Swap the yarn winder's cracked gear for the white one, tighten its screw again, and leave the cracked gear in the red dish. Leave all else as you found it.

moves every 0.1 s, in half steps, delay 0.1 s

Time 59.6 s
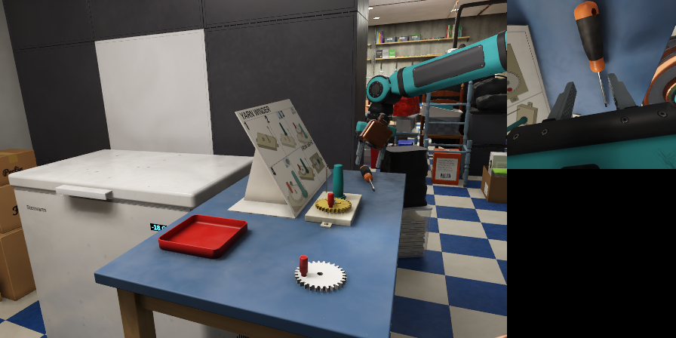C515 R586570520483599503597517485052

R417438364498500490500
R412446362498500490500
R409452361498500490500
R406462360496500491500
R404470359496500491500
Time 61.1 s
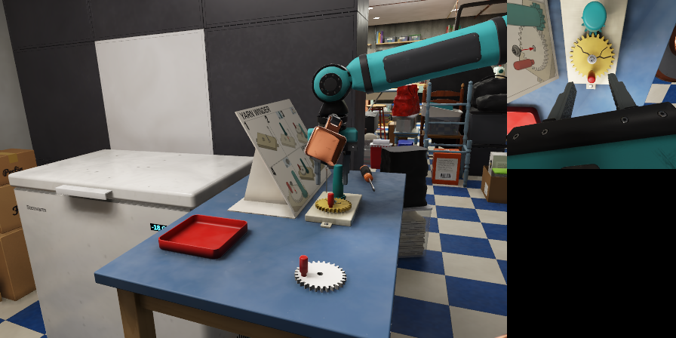C515 R544564455500600500599500484052

hold
R502502499500500500480
R499522494
R497546488
R497562488
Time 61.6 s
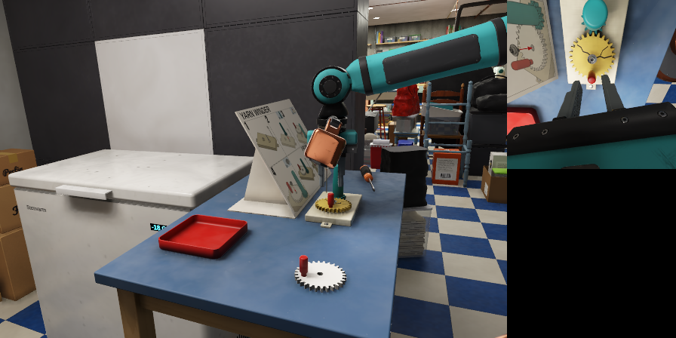C515 R544567455500600500599500484032

R499562494
R501542497
hold
hold
hold
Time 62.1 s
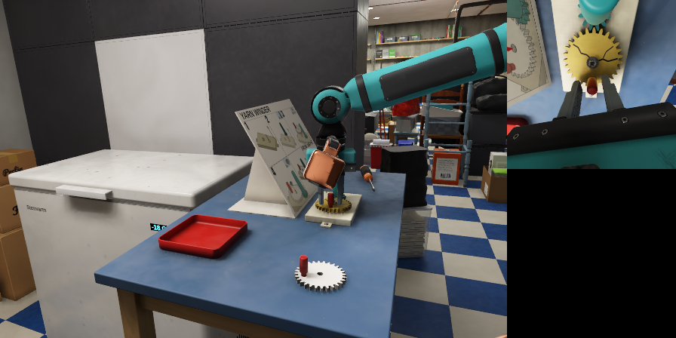C515 R543576454500600500599500484032

R503498501
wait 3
R504498500
hold
hold
R503496501500500500492
hold
hold
